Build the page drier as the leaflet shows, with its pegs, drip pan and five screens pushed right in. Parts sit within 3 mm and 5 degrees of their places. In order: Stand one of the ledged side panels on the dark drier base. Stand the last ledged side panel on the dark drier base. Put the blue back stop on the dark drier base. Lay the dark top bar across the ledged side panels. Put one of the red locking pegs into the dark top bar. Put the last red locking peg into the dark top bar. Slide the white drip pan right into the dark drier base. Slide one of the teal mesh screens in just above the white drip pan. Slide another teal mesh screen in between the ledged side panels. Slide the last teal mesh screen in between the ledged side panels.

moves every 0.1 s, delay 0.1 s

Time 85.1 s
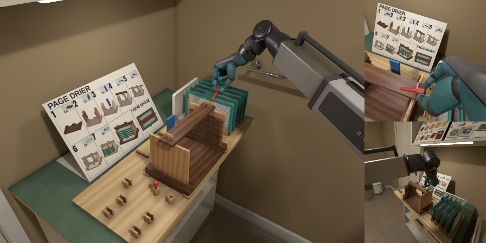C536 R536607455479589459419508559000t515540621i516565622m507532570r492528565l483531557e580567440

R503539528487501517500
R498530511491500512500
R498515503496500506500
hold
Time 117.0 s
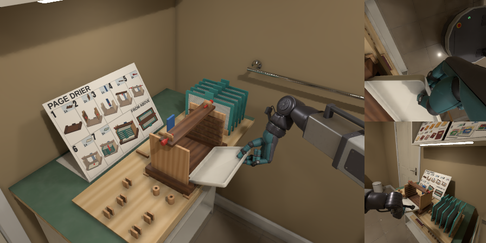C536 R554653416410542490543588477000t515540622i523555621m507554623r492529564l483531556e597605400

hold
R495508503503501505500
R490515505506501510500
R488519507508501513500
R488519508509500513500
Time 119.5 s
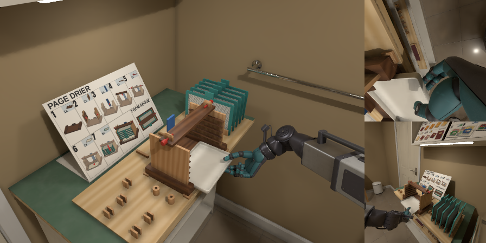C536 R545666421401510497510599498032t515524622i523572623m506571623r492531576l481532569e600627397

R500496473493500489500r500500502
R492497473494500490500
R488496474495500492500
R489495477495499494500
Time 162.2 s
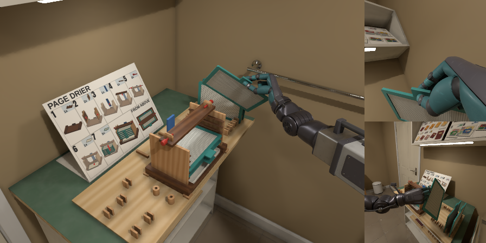C536 R561600455418509557543444571000t515538622i522554621m506553623r493528564l484531556e599609387

R524500456533498507500
R521506451533495505500
R518511447532492503500
R515518443529489501500
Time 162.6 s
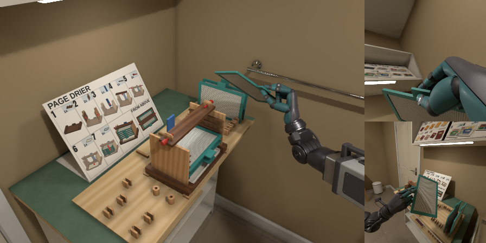C536 R572600432416474548546419537000t515538622i522554621m506553622r493528564l484531556e610629379

R513523442526487499500
R507529443523485496500
R501534446520484494500
R495541451516483492500
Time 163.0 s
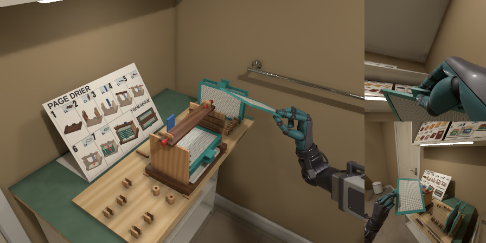C536 R575609410409466526539410518000t515538622i522554621m506553622r493528564l484531556e616639375

R489545455513482489500
R483549461511483487500
R480550467511484486500
R479544480510488485500
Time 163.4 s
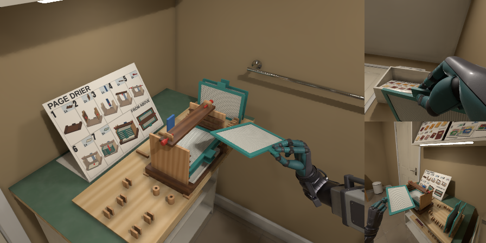C536 R570630390402480497520402507000t515538622i522554621m506553622r493528564l484531556e618654372

R481534492509492486500
R488520498506496491500
R495508500
hold
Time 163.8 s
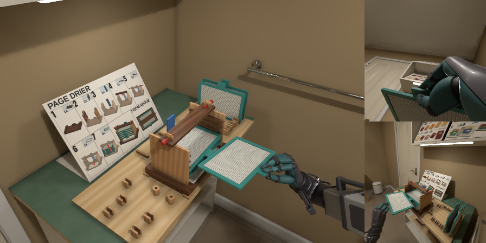C536 R565639387401493489507400500000t516538622i522554621m506553622r493528564l484531556e617657376

R499501501
hold
Rt501523489i499491497m499490495
hold
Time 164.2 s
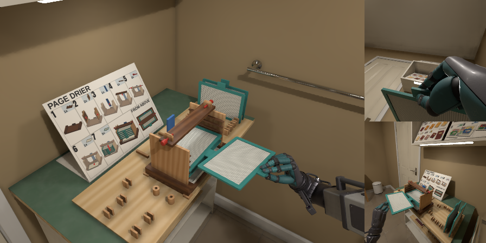C536 R565639387401493489507400499000t516538622i522554621m506553622r493528564l484531556e617657376

R498501501
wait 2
R500500501
hold
R498500504501499499500
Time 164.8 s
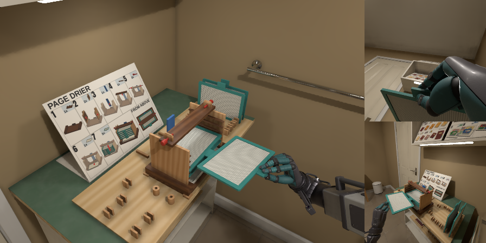C536 R564640387401493489507400499000t515538622i523554621m506553623r493528564l484531556e617657376

R494499508502498497500
R491499511503498497500
R489499510
R488500509
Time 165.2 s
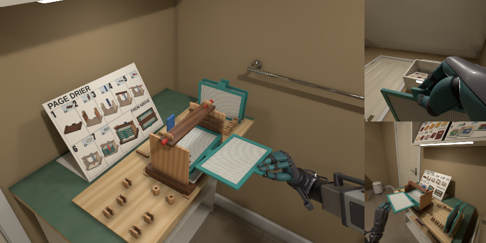C536 R562639389401497487504400497000t515538622i523554621m506553623r493528564l484531556e616656380

R488500509500500500500
R491500507
R495500504
hold
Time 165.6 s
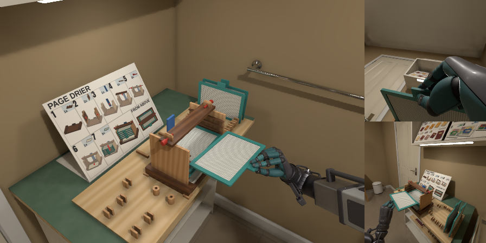C536 R558639393401497486503400496000t515538622i523554621m506553623r493528564l484531556e612656383

hold
hold
hold
R498501500499500500500
R497501499
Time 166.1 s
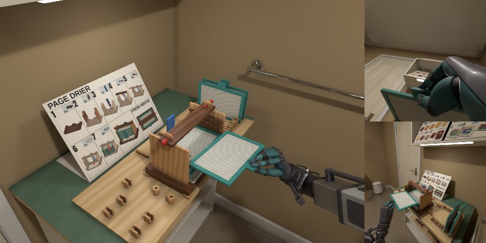C536 R558640393401497487503400497000t515538622i523554621m506553623r493528564l484531556e612656383

R496501498499499500500
R496501499499499500500
R497501503499498500500
R498501507500497500500
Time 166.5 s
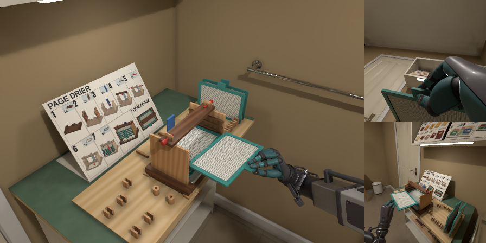C536 R556640392401497486503400498000t515538622i523554621m506553623r493528564l484531556e611656383

R498501509500496500500
R498500509500496500500
R498500508500496500500
R498500508500497500500
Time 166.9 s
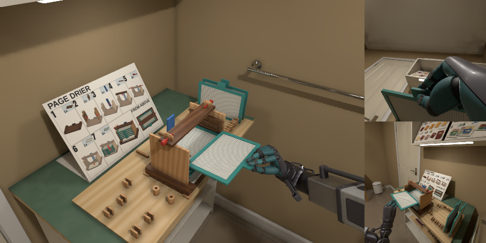C536 R556640395402497480503400498000t515538622i523554621m506553623r493528564l484531556e610657388

R497500508500498500500
R496500507500498500500
R495500507
R495500506
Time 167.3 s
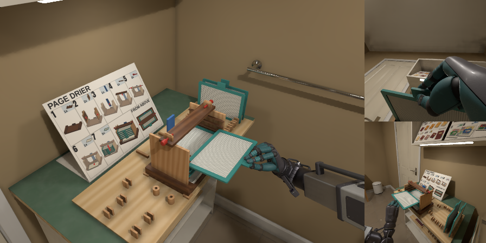C536 R554640398403497477503400498000t515538622i523554621m506553623r493528564l484531556e608657393

R497500504
hold
hold
hold
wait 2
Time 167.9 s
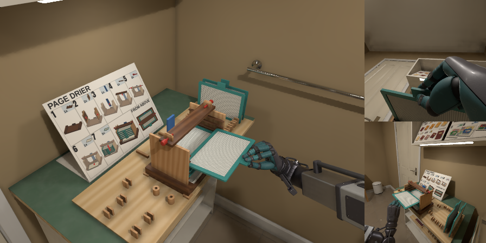C536 R554640399403497477503400498001t515538622i523554621m506553623r493528564l484531556e607657394

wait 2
R490500507t501524488i499492497
R480500515499499500500
R474501519
R474502519
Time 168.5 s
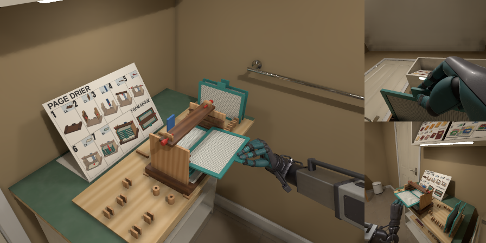C536 R547640404403497476503400499000t515539622i523555621m506553623r493528564l484531556e601658399

R475501518500500499500
R475502517
R477506516
R481509513t501518492i499494498m499492496
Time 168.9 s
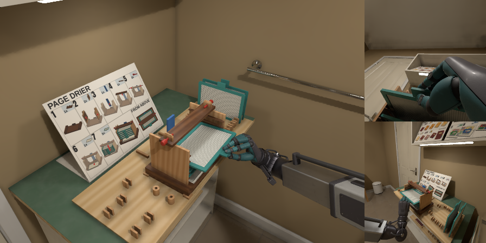C536 R538641410403498475502400499000t515539622i523554621m506553623r493528564l484531556e595658404

R488507508t500506498i500498500m500497499r500500499
Rt500499500i500501500m500500499r500501500
Rm500501500r499500500
Rt500500499i500501500r499500500
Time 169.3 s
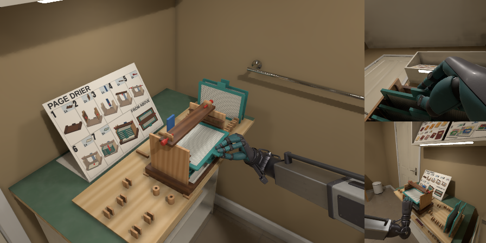C536 R534643412403498475502400499004t515536622i523555621m506555623r493529565l484531556e590661408

Rt500500499i500501500m500501500r500500499
Rt500498500i500503501m500503500r500500499
Rt500494500i500507502m500508500r500500503l500499503
Rm500507500r499501507l499500508
Rt500497500r499501506l499500507
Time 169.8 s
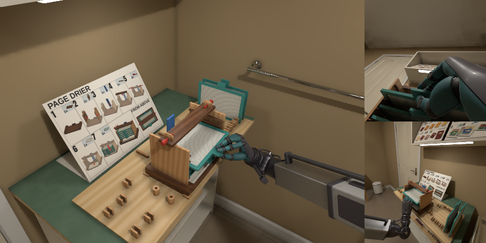C536 R534643412403498476502400499009t515534622i523559622m506558623r492528565l483530557e590661408

Rt500501500l499502510
Rr500501503
R501500500r500501503
R507500496r500501503
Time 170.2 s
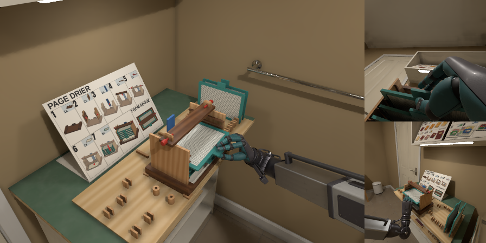C536 R534643412403498476502400499016t515532622i523563623m506563623r492530574l482531567e590661408

R513500492r500501503l501501502
R516500490r500501503l501501502
R515499491
R509495495
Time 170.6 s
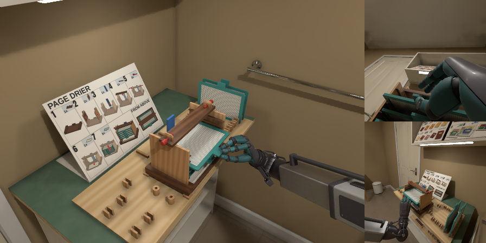C536 R539643410403498476502400499015t515532622i523563623m506563623r492531577l482532569e594660405

R502491500l500500501
R492493506
R485497511
R483500512
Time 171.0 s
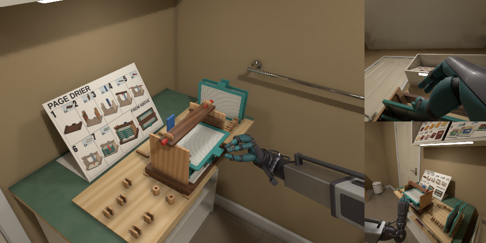C536 R540640409403498476502400499015t515532622i523563623m506563623r492531578l482532570e595658404

R486500510
R490500507
R493500505
hold
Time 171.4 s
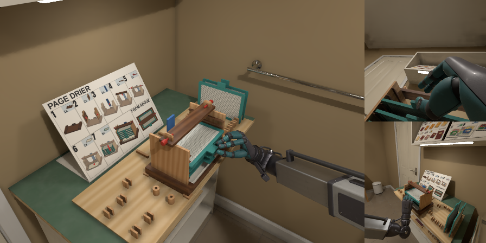C536 R534640413403498475502400499015t515532622i523563623m506563623r492531578l482532570e590658408

hold
hold
R499500501
R498500502
hold
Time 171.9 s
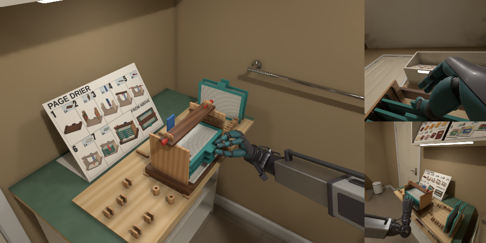C536 R533640413403498476502400499015t515532622i523563623m506563623r492531578l482532570e589658409

hold
hold
R510498497496503499500
R522495498492508497500
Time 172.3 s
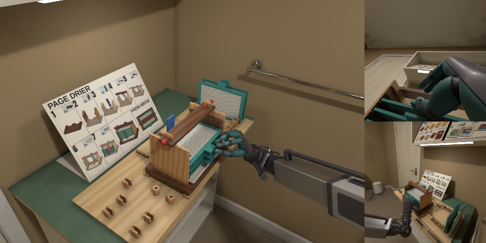C536 R534640414403498477502400501015t515532622i523563623m506563623r492531578l482532570e591658407

R530487514485515495500
R530480535479522494500
R528477550475525495500
R523478557474526495500t500499500
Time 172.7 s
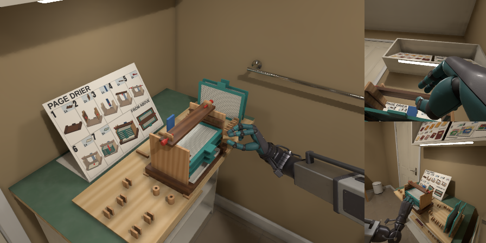C536 R546633426400503504498404528015t515532622i523563623m506563623r492531578l482532570e604649398

R515480562474526495500
R508481565473526495500
R500483567472525495500
R494485567472525495500
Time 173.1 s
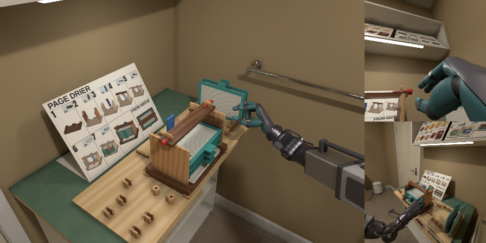C536 R551626453407517533507421561016t515531622i523563623m506563623r492531578l482532570e604634400

R490485567471525495500
R489484566470525494500
R490484566470525495500
R492486565470525495500
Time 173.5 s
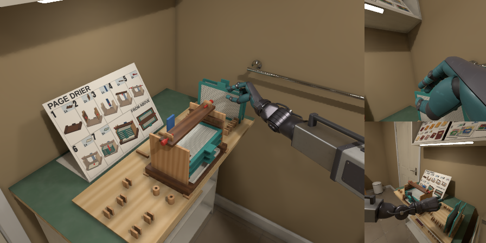C536 R548621478421538549524446581016t515531622i523563623m506563623r492531578l482532570e594619407

R492492560470523495500
R495497555471521496500
R495505539475517496500
R496509523481513497500
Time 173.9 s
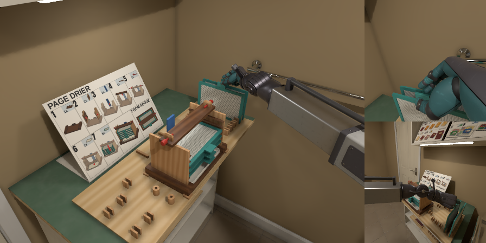C536 R546621503441565548550483585016t515531622i523563623m506563623r492531578l482532570e575596431

R497506510490507498500
R498502504
hold
hold
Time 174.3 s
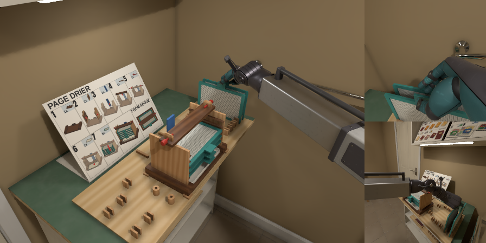C536 R546623505445570545555490583016t515531622i523563623m506563623r492531578l482532570e571594435

R499513502
R499524503t500502500i500497500m500498500
R499520502t500505500i500494499m500495500
Rm500495500
